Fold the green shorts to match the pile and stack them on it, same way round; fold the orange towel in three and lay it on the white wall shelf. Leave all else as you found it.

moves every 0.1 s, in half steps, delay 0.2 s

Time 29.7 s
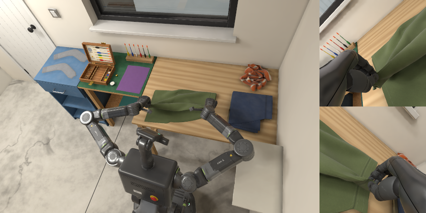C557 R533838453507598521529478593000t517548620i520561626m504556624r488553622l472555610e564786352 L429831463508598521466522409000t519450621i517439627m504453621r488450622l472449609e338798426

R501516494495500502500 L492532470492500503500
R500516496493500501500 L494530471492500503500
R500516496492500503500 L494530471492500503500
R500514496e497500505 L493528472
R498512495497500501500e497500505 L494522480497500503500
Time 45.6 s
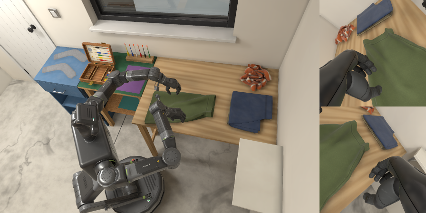C557 R478820428500600499599500517039t515520625i521574625m504574625r487574622l472577610e471778345 L476820479500600500400500508036t515478625i521427625m504427625r487427622l472425609e378790499

R479540550501512498500t500494500i500506500m500507500r500506500l500506500e472506560 L530540540503520499500t500507500i500494500m500494500r500494500l500494500
R482534544500510500500t500498500i500501500m500501500r500501500l500502500e474494552 L526534534503518499500t500501500i500499500m500499500r500499500l500499500
R484530539500508500500t500493500i500507500m500506500r500507500l501503500e474496547 L523530531501516498500t500506500i500494500m500494500r500494500l500494500
R488522532500508500500t500493500i500507500m500507500r500507500l500506500e476502537 L519524526501512498500t500509500i500491500m500492500r500491500l500491500
R492514518l500507500 L511514514
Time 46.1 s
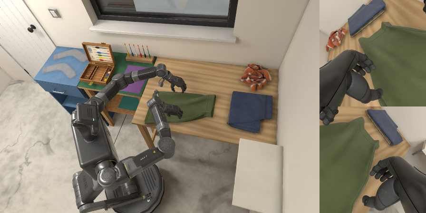C557 R473831442500600499600500506050t515515625i521579625m504580625r487580622l472582609e464782361 L484831490500600500404500526046t515484625i521423625m504422625r487422622l472420609e384794495

L503502503
hold
L497496497500502500500
hold
hold
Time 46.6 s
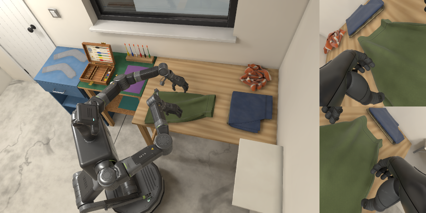C557 R472833445500600499600500504063t514508625i521586625m504587625r487586622l472589609e461782366 L486833493500600500405500531064t515493625i521414625m504414625r487413622l472411609e387794494

hold
hold
hold
R500496496 L501494498
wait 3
R498514499 L497514497
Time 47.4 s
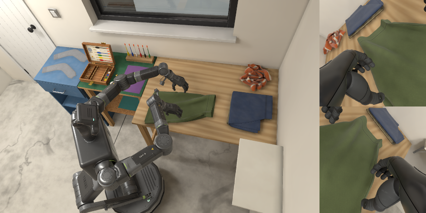C557 R472833445500600499600500504063t514508625i521586625m504587625r487586622l472589609e461782366 L486833493500600500405500531064t515493625i521414625m504414625r487413622l472411609e388794493

R497530501 L497530497
R497540501 L497540497
R499538502 L498538499
R498538504 L496536498
R497536503 L496536498
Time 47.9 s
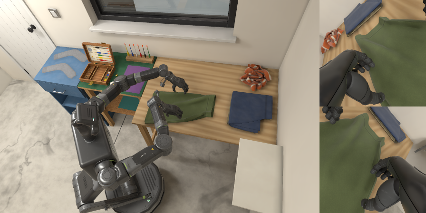C557 R472839445500600499600500504063t514508625i521586625m504587625r487586622l472589609e460785366 L486839493500600499405500531064t515493625i521414625m504414625r487413622l472411609e387797493

R497526501 L496526498
R499514497503500499500 L499516497
R500510496 L499508497t500501500r500502500
R500510496 L499508497t501496500i500503500m500502500r500506500l500506500
R499510497 L499508497t501491500i500505500m500503500
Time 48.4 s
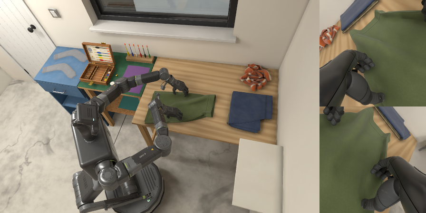C557 R472847446500600500600500504063t514508625i521586625m504587625r487586622l472589609e458790367 L486847494500600499405500531064t515493625i521414625m504414625r487413622l472411609e387800492

R498508499 L499508497t501489500i500506500l500505499e502498501
L499504497t500493499i500505499m500504499r500504500l500504500
Li500504499m500505499r500506500l500505500
R499498497t501499500 Li500503500m500506500r500507500l500506500
Lr500506500l500505500
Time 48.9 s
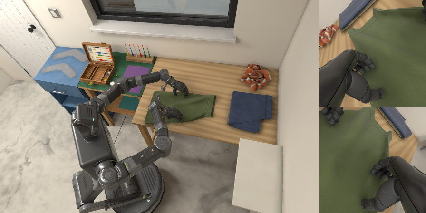C557 R472849446500600500600500504063t514508625i521586625m504587625r487586622l472589609e458791367 L486849493500600500405500531051t516484625i521420625m504417625r487419622l472418609e387800492

Li500502500r500505500l500504500
Li500502500m500502500
Rm501500500 Lt500501500l500502500
Rt500499499 L498500499r500502500
Lm500501500l500502500
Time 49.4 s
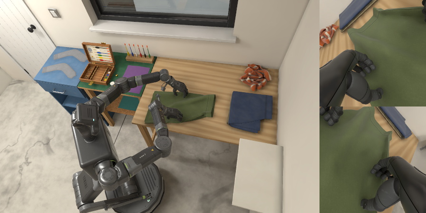C557 R472849446500600500600500504064t515507624i521586625m504587625r487586622l472589609e458791367 L486849493500600500405500531045t516484624i521423625m504424625r487428622l472426609e387800492

hold
Lm500501500
Rt500500501 Li500501500
Rm500499500
Ll500499500
R499500497 L496500498i500500501r500497500l500497500
R499502497 L496502498i500499500m500499500r500494500l500494500
Lr500494500l500493500
R499502497t500500499 L499504497t499500501m500499500r500494500
Rt500501499i500498500m500498500r500498500l500498500 Lr500499500l501500500
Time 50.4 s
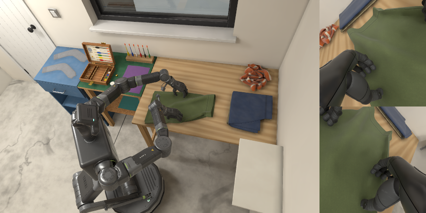C557 R472849446500600500600500504064t515507625i521586625m504586625r487586622l472589609e458791367 L485849494501600500405501531045t516483624i521423626m504423625r487426622l472423609e387801492

Rt500505500i500497500r500494500l500494500 Lt500495500i500503500m500501500r500504500l501506500
Rt501516500i499490500m500494500r500493500l500493500 Lt500489499i500506500m500503500r500505500
Rt501524498i499486499m500492499r500494500l500494500 Lt500487498i500507500m500504500r500504500l500504500
Rt501522497i500487499m500492499r500496500l500496500 Lt501486497i500508499m500505499r500503500l500503500
Ri500490499m500492500r500493500l500493500 Li500507499m500505499r500504500l500504500
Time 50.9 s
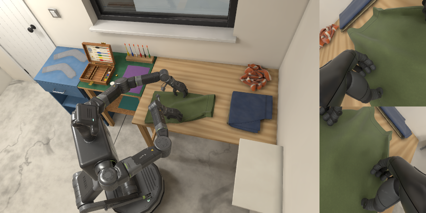C557 R472850446500600500600500504057t515511624i521583625m504585625r487581622l473583609e458791367 L485849494500600500405501531042t515481624i521424625m504424625r488427622l473425609e387801492

Rt500504499m500493500r500492500l500492500 Lt500496499i500505499m500504500
Rt500497501i500499500m500497500r500496500l500496500 L497502497502500501500t500501501i500502500m500502501r500501500l500501500
Rt499489502i500506500m500502500r500503500l500504500 Lt499506502i500499501m500499501r500498500l500497500
Rt499484502i500510501m500505501r500508500l500508500 L496502498t499509502i500498501r500496500l500496500
Rt499485502i500510501l500507500 Lt499509501i500498500m500498500r500496500l500496500
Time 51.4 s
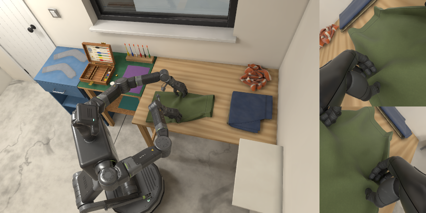C557 R472850446500600500600500504026t516530622i521569624m504574625r487572622l472574609e458792367 L486850493501600500405501531025t516469622i521430625m504429625r488432622l473430609e387801492

Rt500487501i500508501m499504501 Lt500508501i500498500
Rt500491500 Lt500506501i500498500
Rt500493500m499503500 Lt500505501
Rt500500501i500499500m500499500r500498500l500498500 Lt500501500i500500501m500501500r500501500l500502500
Rt500509500i500497500r500494500l500494500 Lt500495499i500502500r500505500l500506500
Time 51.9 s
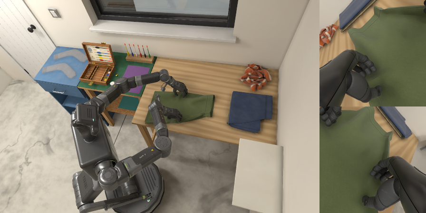C557 R472850446500600500600500504051t515513624i521580626m504579625r487580622l472582609e458791367 L485850494501600500405501531035t515478624i521429625m504428625r488428621l473425609e387801492

Rt501519498i500492499m501496500 Lt501488498i500505499m500502500
Rt502529494i500487498m500493499 Lt501484497i500507498m500503499r500504500
Rt502527493i500486498m500491499r500497500l500497500 Lt501485496i500508498m500504499r500502500l500502500
Rt501514496m500492499r500495500l500495500 Lt501487496i500509498m500505499r500502500l500502500
Rt500502500r500494500l500494500 Lt501490497i499508499r500503500l500502500
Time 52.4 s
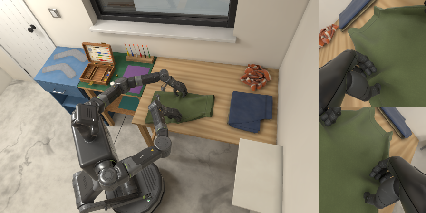C557 R472850446500600500600500504031t516528623i521573625m504576625r487574622l472576609e458791367 L486850494501600500405500531025t516470623i521431625m504430624r488432621l473431609e387801492

Rt499494502i500500501m500498500r500497500l500497500 Lm500503500l500502500
Rt499486504i500505501m500502501r500501500l500502500 Lt500496499r500503500l500503500
Rt499482504i500507501m500504501r500504500l500504500 Lt500500501i500503500r500503500l500503500
Rt499484503i500508501l500504500 Lt500503502i500502500m500501501l500503500
Rt499488502i500506501m500503501 Lt499505502r500502500
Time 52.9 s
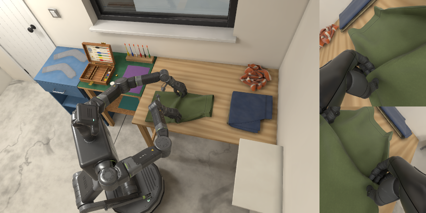C557 R472850446500600500600500504016t516536621i521566624m504569624r487569622l472571609e458792367 L486850493501600500405501531010t516460621i520436624m504434624r488436621l472434609e387801492

Rt499493501i501502501m500500501r500499499l500499500 Li500501500r500502500
Rt500502500i501500500r500495499l500495500 Lt499504501r499500500l500499500
Rt501510499i500496500m500499500r500495500l500494500 L498502499t499506501i501499500m500499500r500497500l500497500
Rt501515497i500494499m500498499 Lt499507502i501498501r500495500l500495500
Rt501518496i499491499m500496499r500498500 Lt500504502i500500501m500501501r500498500l500498500
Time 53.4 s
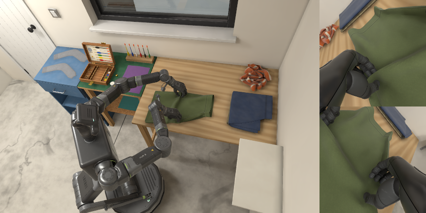C557 R472850446500600500600500504033t515523624i521571625m504571625r487570621l472572609e458791367 L486850493501600500405501531015t516465623i520436625m504435625r487438622l472436609e387801492

Rt502520493i499489497m500494498r500498500l500498500 Lt500498500i500501500m500501500r500503500l500504500
Rt501512496m500495499r500497500l500498500 Lt500492498i500504499m500502500r500505500
Rt500502500i500497499r500496500l500497500 Lt500491498i500504499m500503500r500505500l500505500
Rt499497502l501497500 Li500504499m500502500
Rm500498500 Lt501490497i500506498m500503499
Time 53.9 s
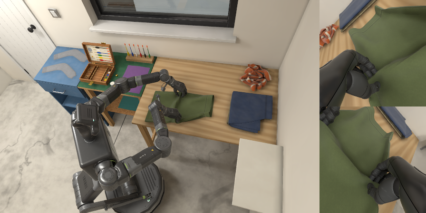C557 R472850446500600500600500504005t517544619i520562624m504567624r487566622l472568610e458792367 L486850494501600500405500531016t515467624i521436625m504435625r487438622l472436610e387801492

Rt500501500i500497500m500497500r500498500l500498500 Lt501489496i500508498m500504499l500501500
Rt501510496i500493498m500495499 Lt501487496i499508498m500504499r500501500
Rt502515494i500491498m500494499r500498500l500498500 Lt502485494i499510497m500504498
Rt502519491i500488496m500492498r500498500 Lt503478490i499514495m500506497r500502500l500501500
Rt502517491i500487495r500498500l500498500 Lt503477489i499515495m500507498
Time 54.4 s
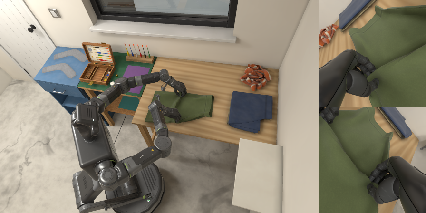C557 R472850446500600500600500504002t517544620i521560623m504563624r487562622l472564610e458792367 L486849494501600500405501531006t515460622i521439625m504439624r487441622l472439609e387801492

Rt502518491i499486495m501493498r500497500l500498500 Lt504477488i499516494
Ri499485495m501493498l500498500 Lt504477488i499517494m500507498r500502500l500501500
Rt502518491l500498500 Lt504476487i500518493m501507497r500503500l500502500
Rt502519490i499484494m500492497r500498500l500498500
Ri499483494l500498500 Lt504475487m501508497
Rm500491497r500498500
hold
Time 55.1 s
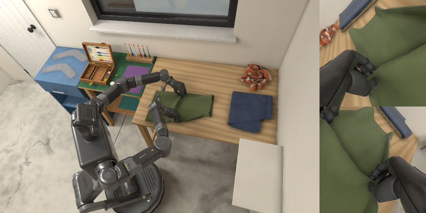C557 R472850446500600500600500504000t516547620i520560624m504561624r487558622l472560609e458792367 L486849494501600500405501531002t516457621i521440625m505441624r487443622l472442609e387801492

Rt503520489l500499500 Li498519493l501501500
Ri500482493r500499500 Lr501502499
Rt503521489 Li499519493
Rm501492497l500499500 Lt504474487m500508497r500503499
Rm501492497r500499500
Rm501491497 Ll500501500
R498496499t502521489 L499500497i499520492m500509496
R498486499l500499500 L499490497
R498476499i497481493r500499500 L499480497t503474486
R499472497 L499472497t503473486
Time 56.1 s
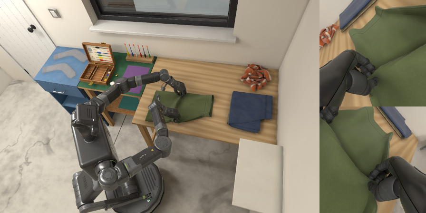C557 R472849446500600500600500504000t517548620i523560625m504559625r487555622l472557609e458791367 L486849494501600500405500531001t516457622i521440625m504441625r487444622l473444609e387801492

R499470497t502521488i498480492m500492496r500499500 L497468497
R499470497r500499500l500499500 L499468497
R499472497 L499470497r501503500l500501500
R499472497 L499470497
R499472497 L499472497
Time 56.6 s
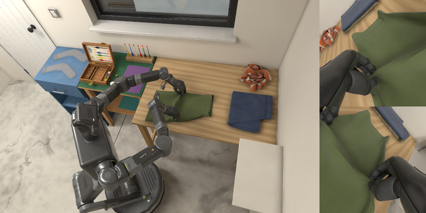C557 R472843446500600500600500504000t516548620i521560626m504557624r487554622l472556609e459789367 L485844494500600500405500531001t516457622i522440625m504442625r487444622l473444609e386798493

R499472497 L499470497r500502499
R499478497 L499478497
L499486497
L499494497
hold
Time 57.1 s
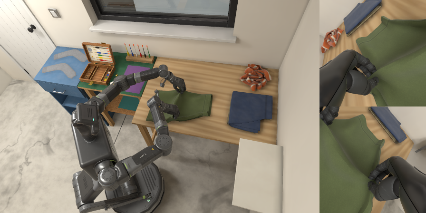C557 R472837446500600500600500504000t517548620i522560626m504557624r487554622l472556609e460786366 L485838494500600500405500531001t516457622i522440625m504442625r487445623l473445609e387796493

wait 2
R501506507 L501506507
R504516515 L506516516
R506524520 L508524521
R508524521 L506522520
R506520516 L503520517
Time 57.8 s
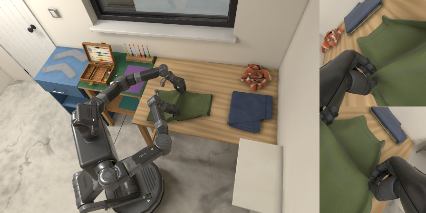C557 R472839448500600500600500504000t517548620i522560626m504557624r487554622l472556609e458786368 L486839495500600500405500531001t516457622i522440625m504442625r487445622l473445609e388796493

R504518511 L503518512
R501518507 L503518508
R503518508 L502516510
R502518510 L502518510
R500518509t502521489 L501516507
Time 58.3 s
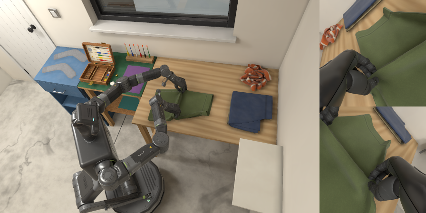C557 R474845452500600500600500504000t517548620i522560626m504557624r487554622l472556609e455789372 L488845500500600500405500531001t516457622i522440625m504442625r487445622l473445609e390798491

R500512504t501514493i499484494m501495498r500501500l500501500 L500512504t502481491i498516494m500507497r500501499l500499500
Rt499498501i499493498m501500500r500505500l500505500 Lt500497499i499507498m500502500r500497499l500495500
Rt498485504i499500500m500504501r500508500l501507500 Lt499509502i500501500m500498501r501495499l500492500
Rt498483504i499501499m500505501l500506500 Lt499510502i500499500r501494500l500494500
Rt498482503m499506501l500505500 Lt499510502i500499500m500498500r500497500l500496500
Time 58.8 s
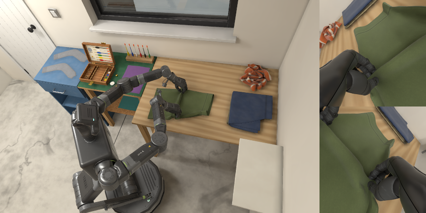C557 R475848454500600500600500504000t517548620i522560626m504557624r487555622l472557609e453791374 L488848502500600500405500531001t516457622i521440625m504442625r487444622l473444609e392799489

Rt499488502i500502500 Lt499507501
Rm500501500 Lt499505501
Rt500498500i499504500m500502500r500504500l500503500 Lt499505500i500498500m500498500r500498500l500498500
Ri499505500m500502500l500503500 Lt500505500i500497500m500497500r500497500l500497500
R499500497t500501499m500502500 Lr500497500
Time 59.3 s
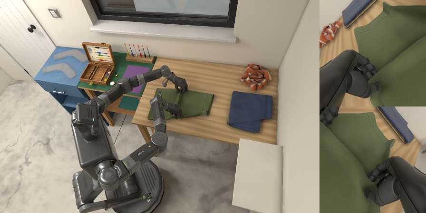C557 R474848454500600500600500504020t515527625i521562625m504563625r487562622l472565609e453791374 L488849502500600500405500531015t515469625i521439625m504439625r487439622l473437609e392799489

Ri500503500 Lt500501500
R499498497t500498500i501502500m500503500r500503500l500503500 Li500497500m500497500r500497500l500497500
Rt500497500i501502500m500504500r500504500l500504500 Li500497500m500497500r500497500l500497500
L499498497i500497500m500497500r500497500
hold
